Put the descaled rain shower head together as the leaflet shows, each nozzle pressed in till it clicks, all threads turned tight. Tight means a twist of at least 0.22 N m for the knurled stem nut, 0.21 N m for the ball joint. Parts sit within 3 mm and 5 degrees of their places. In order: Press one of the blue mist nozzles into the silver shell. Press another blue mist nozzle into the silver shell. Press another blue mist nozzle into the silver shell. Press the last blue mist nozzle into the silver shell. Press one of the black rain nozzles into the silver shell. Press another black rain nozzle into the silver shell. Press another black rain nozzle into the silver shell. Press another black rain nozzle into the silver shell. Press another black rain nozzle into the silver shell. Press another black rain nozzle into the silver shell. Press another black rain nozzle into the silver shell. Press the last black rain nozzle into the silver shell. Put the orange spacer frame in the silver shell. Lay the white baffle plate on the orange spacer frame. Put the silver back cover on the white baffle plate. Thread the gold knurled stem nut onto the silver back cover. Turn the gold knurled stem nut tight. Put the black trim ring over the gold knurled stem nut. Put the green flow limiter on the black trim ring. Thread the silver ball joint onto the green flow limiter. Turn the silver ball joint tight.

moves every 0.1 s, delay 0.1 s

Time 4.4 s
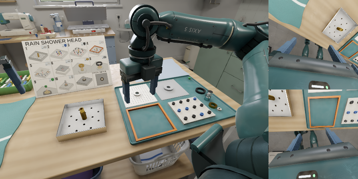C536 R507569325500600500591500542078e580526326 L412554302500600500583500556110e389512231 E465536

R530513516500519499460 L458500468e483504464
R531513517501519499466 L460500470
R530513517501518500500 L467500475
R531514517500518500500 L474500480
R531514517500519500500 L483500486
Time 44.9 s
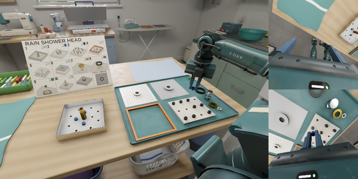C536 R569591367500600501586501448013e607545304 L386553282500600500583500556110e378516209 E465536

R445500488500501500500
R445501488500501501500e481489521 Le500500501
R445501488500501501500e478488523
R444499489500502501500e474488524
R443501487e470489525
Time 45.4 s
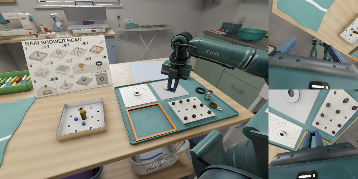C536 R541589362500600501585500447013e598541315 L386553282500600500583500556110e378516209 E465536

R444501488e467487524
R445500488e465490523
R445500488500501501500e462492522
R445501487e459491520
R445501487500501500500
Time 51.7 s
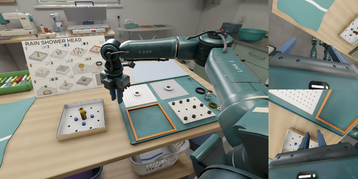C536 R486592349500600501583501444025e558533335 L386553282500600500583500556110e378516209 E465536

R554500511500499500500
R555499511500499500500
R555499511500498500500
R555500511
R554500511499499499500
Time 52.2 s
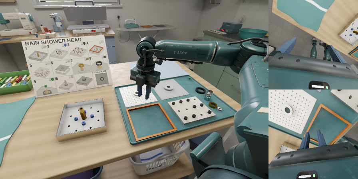C536 R514592354499600501584501446025e583536326 L386553282500600500583500556110e378516209 E465536

R555500511499499499500
R553503511
R550509509500498500500
R539516507
R526521506
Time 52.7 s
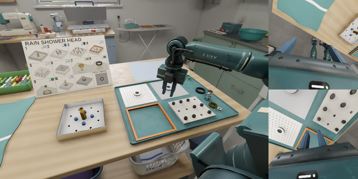C536 R542593359499600500586501448025e600542313 L386553282500600500583500556110e378516209 E465536

R514521503
R506517501
R502510500
R500504500
hold
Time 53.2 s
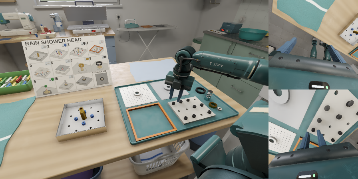C536 R549602361499600500586501449025e603544310 L386553282500600500583500556110e378516209 E465536

hold
hold
hold
R500508501500500499500
R500516501
R500517500
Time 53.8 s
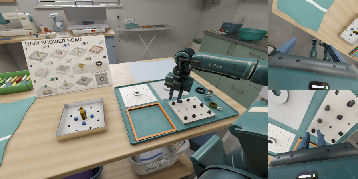C536 R549605361500600500586500449025e603544310 L386553282500600500583500556110e378516209 E465536

R500512500
R500507500
hold
hold
R500500500501500500475
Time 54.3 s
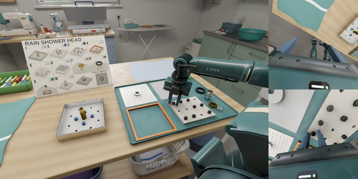C536 R549609361500600500586500449025e603545310 L386553282500600500583500556110e378516209 E465536

hold
R500500500500500500500
hold
hold
hold
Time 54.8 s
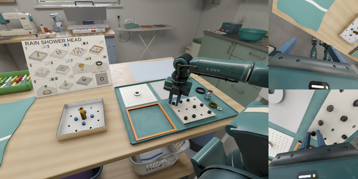C536 R549609361500600500586500449018e603545310 L386553282500600500583500556110e378516209 E465536

hold
hold
R500498500
R500489500
R499477500
R493464499
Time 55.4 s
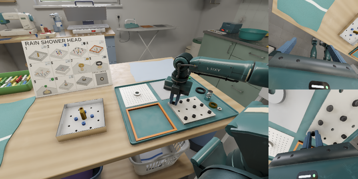C536 R549607361500600501586500449013e603544310 L386553282500600500583500556110e378516209 E465536

R483457499
R466464498500499500500e482487518
R452476498e473483525
R444489497500498500500
R441497498
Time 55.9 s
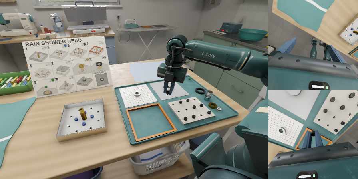C536 R537591360500600501586500450013e596540317 L386554282500600500583500556110e378516209 E465536

R440501497500498500500
R441501497
R441500497500498501500
R441501497e451492519
R441501497500499501500e450491515
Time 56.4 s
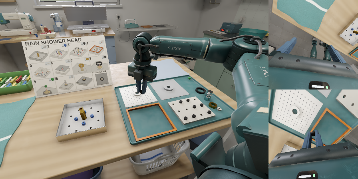C536 R506589359501600501588500452013e574534331 L386553282500600500583500556110e378516209 E465536

R441501497500499501500
R441501497500498500500
R441501497500498500500
R441501497
R443502497500499501500
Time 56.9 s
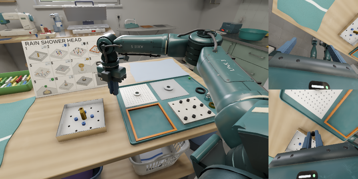C536 R476590359501600501589499454013e546532336 L386553282500600500583500556110e378516209 E465536

R447510497500498501500
R454520498
R468527499
R483529500
R494524501
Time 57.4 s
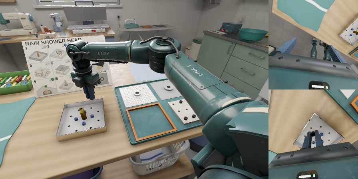C536 R451596358501600500590499456013e520537333 L386553282500600500583500556110e378516209 E465536

R498516501
R500507501
hold
hold
hold
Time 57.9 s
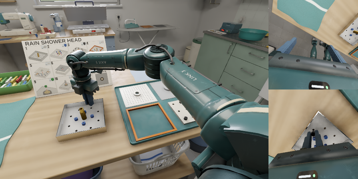C536 R449604358500600501590500456013e518541333 L386553282500600500583500556110e378516209 E465536

R500500500
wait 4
R500506500
R500511499
R500513499
R500511500
R500510500
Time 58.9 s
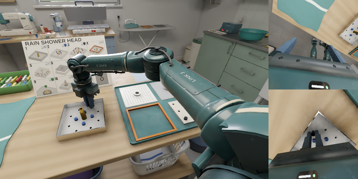C536 R449608358501600501590500456013e518542333 L386553282500600500583500556110e378516209 E465536

R500511499
R501513499
R501514499
hold
R501509499
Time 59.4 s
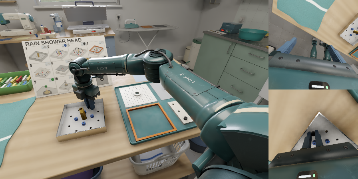C536 R449610358500600502590501456013e518544333 L386553282500600500583500556110e378516210 E465536

R501504499
R500499500
R500498500
hold
hold
R500498499500500500510
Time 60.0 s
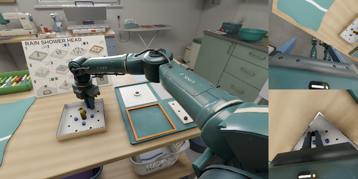C536 R449610358501600501590500456013e518544333 L386553282500600500583500556110e378516209 E465536

R500498499500500500509
hold
hold
R500495501
R500486501
R504473499501500500503
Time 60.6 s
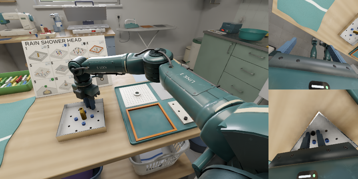C536 R449609358501600501590500456022e518543333 L386553282500600500583500556110e378516209 E465536

R512463497e517475503
R526463496e530474506
R540473494e544482508
R549485492499501500500
R554494492499502500500
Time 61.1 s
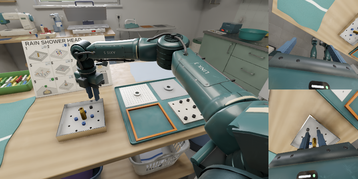C536 R459593356500600502590501456025e530533335 L386553282500600500583500556110e378516209 E465536

R555499491
R556500491500501499500
R556500491500501499500
R556500491500502499500
R556500491
